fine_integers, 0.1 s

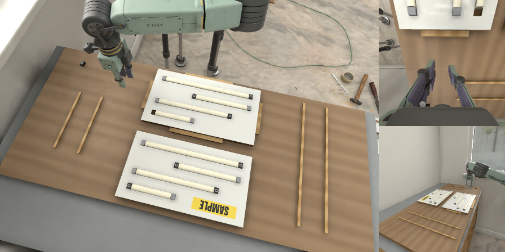R 620 -74 85, 0 1 -100, 100 8 0, 30. Base. Camera 971 246 737, -36 -9 -93, -31 95 3
62021,-7404,8544,-21273,-23082,-95,3001,0,0,0

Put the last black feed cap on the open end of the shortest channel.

60899,-13050,8485,-21300,-23118,-5,3000,-2,18,1
